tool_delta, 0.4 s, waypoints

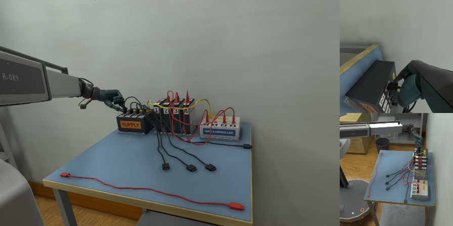R -259 276 962, 71 65 -27, 40 -7 91, 1, tips 12 33 122, 17 66 123, 7 33 70, -8 29 64, -17 31 57. Base. Camera 386, -3 31 95, 100 9 0

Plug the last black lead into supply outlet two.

R499500500500531499499t507511497i500490498m500500501r499500499l501500501 B500500500
